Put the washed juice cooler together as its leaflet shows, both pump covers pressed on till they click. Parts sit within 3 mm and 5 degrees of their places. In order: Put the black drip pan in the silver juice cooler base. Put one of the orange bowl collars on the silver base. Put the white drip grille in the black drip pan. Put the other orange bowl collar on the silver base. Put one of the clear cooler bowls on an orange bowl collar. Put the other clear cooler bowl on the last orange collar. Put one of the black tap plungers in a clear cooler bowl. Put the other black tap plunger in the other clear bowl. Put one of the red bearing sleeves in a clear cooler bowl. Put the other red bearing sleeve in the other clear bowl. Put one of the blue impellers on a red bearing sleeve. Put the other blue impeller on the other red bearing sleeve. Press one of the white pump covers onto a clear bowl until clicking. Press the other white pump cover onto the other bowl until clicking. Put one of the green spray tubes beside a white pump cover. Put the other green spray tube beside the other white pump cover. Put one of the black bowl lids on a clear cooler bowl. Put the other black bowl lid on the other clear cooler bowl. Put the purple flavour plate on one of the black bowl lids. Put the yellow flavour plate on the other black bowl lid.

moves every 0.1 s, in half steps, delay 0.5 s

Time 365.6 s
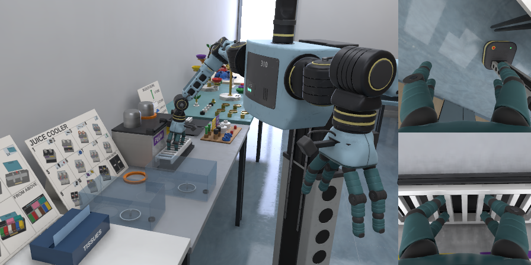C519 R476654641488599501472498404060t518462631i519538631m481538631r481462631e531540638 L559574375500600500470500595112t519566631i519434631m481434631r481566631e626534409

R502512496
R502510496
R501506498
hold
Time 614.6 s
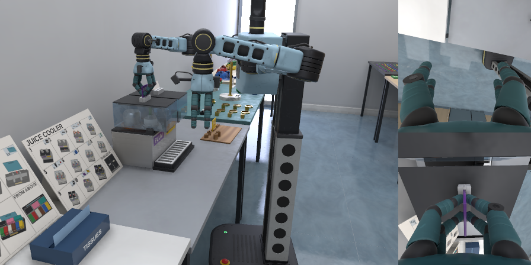C519 R444585629502600499596498472000t519493630i519507631m481507630r481493630e494540686 L504574498500600500509500600112t519566631i519434631m481434631r481566631e579535504

Rt500495500i500506500m500505500r500495500
Rt500494500i500507500m500506500r500494500
Ri500505500
hold
Rm500501500
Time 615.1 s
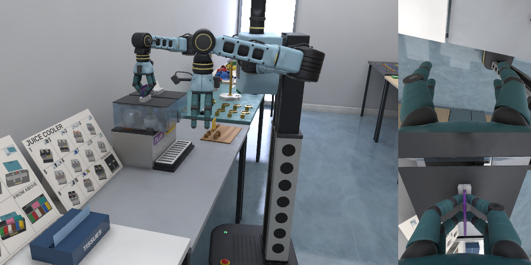C519 R444585629502600499596498472000t519492631i519508631m481508631r481492631e494540686 L504574498500600500509500600112t519566631i519434631m481434631r481566631e579535504

R504498502
hold
hold
hold
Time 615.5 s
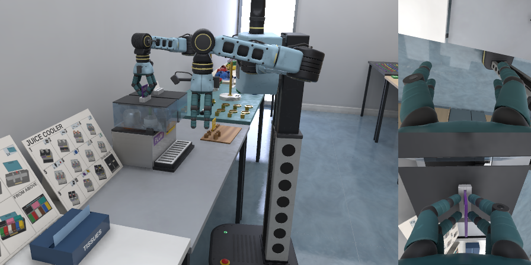C519 R444586629502600499596498472013t519486631i519515631m481514631r481486631e494540686 L504574498500600500509500600112t519566631i519434631m481434631r481566631e579535504

hold
R505498503
R506498505
hold
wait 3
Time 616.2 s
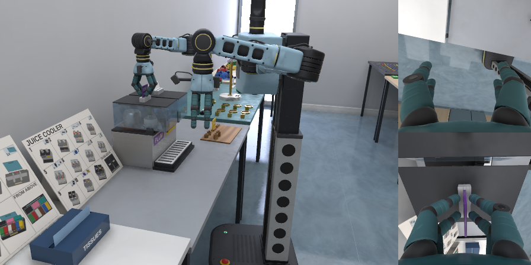C519 R444585629502600499596498472015t519485631i519515631m481515631r481485631e494540686 L504574498500600500509500600112t519566631i519434631m481434631r481566631e579535504

R502480501
R504458502
R506422505
R512402517
R536418556500502500500e509454561
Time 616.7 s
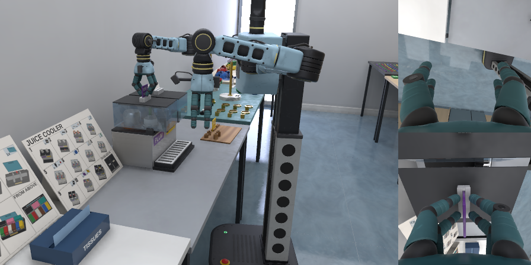C519 R444585630502600499596498472015t519485631i519515631m481515631r481485631e494540687 L504574498500600500509500600112t519566631i519434631m481434631r481566631e579535504

R561456597e520464618
R579500625e537482654
R588530634499502497500e551506656
R591546633e564518647
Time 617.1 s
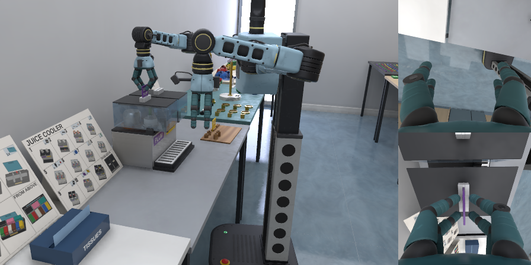C519 R445577630502600499596498472015t519485631i519515631m481515631r481485631e494537687 L504574498500600500509500600112t519566631i519434631m481434631r481566631e579535504

R592552629501502498500e575530634
R590554628e588532625
R589554627501502498500e601530615
R589558627502502496500
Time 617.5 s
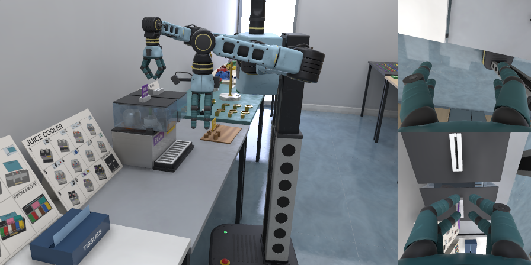C519 R454570645500600499596499471015t519485631i519515631m481515631r481485631e497531703 L504574498500600500509500600112t519566631i519434631m481434631r481566631e579535504

R587562626
R585572621502502496500
R583582616501502498500
R580590612
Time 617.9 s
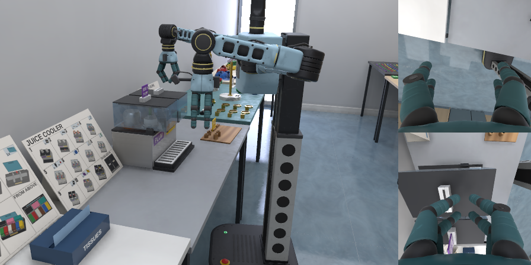C519 R469579668500600499595500470015t519485631i519515631m481515631r481485631e510535728 L504574498500600500509500600112t519566631i519434631m481434631r481566631e579535504

R579594610503502499500
R578596607503502499500
R576596606
R577596604502502501500
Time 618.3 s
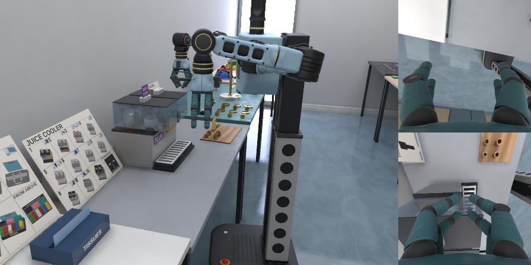C519 R483590689500600499595500469015t519485631i519515631m481515631r481485631e531539745 L504574498500600500509500600112t519566631i519434631m481434631r481566631e579535504

R581596601
R588596596502502501500
R592594591
R594588583502502501500
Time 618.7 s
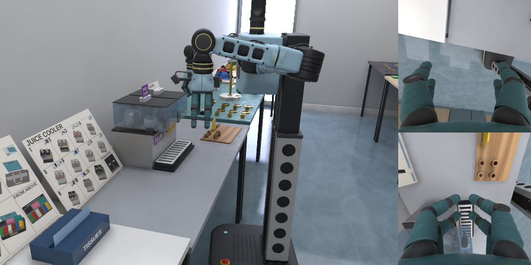C519 R497607708500600499595499468015t519485631i519515631m481515631r481485631e555542753 L504574498500600500509500600112t519566631i519434631m481434631r481566631e579535504

R587580574
R571562557
R551544541
R528524524
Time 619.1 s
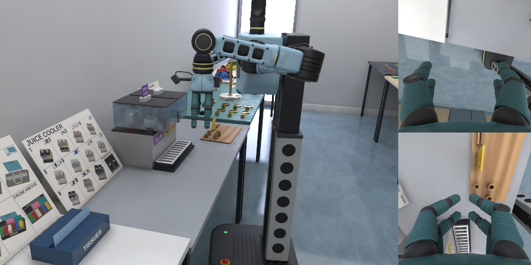C519 R511624725500600499594500467015t519485631i519515631m481515631r481485631e574538752 L504574498500600500509500600112t519566631i519434631m481434631r481566631e579535504

hold
hold
R500500500
hold
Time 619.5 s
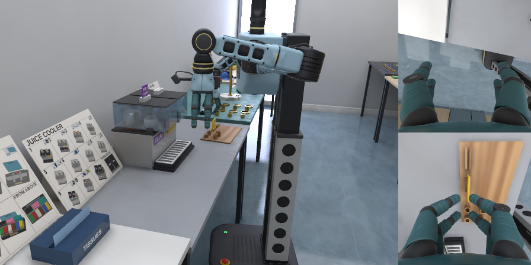C519 R525637737500600499594500466015t519485631i519515631m481515631r481485631e582534750 L505574498500600500509500600112t519566631i519434631m481434631r481566631e579535504

hold
hold
R498500499
R496502498
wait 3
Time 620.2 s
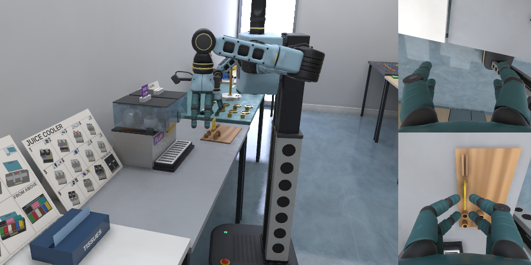C519 R527639739500600500594500466015t519485631i519515631m481515631r481485631e583533750 L505574498500600500509500600112t519566631i519434631m481434631r481566631e579535504

R504510502
R505524503
R505540503
R504550502
R502556501
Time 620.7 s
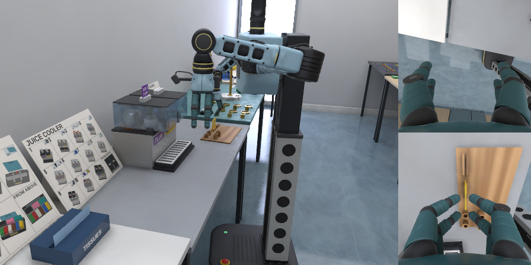C519 R527640739500600500594500466015t519485631i519515631m481515631r481485631e583534750 L504574498500600500509500600112t519566631i519434631m481434631r481566631e579535504

R502558501
R502550501
R503540499
R503524499
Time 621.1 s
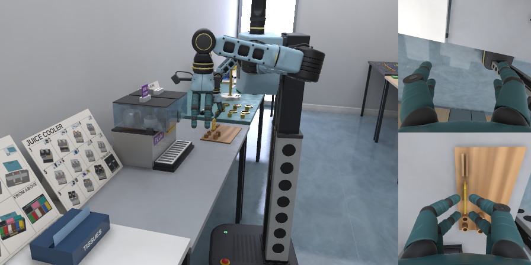C519 R527644740500600500594500466015t519485631i519515631m481515631r481485631e581535751 L505574498500600500509500600112t519566631i519434631m481434631r481566631e579535504

hold
hold
Rt500504500i500495500m500496500r500504500
R500500500
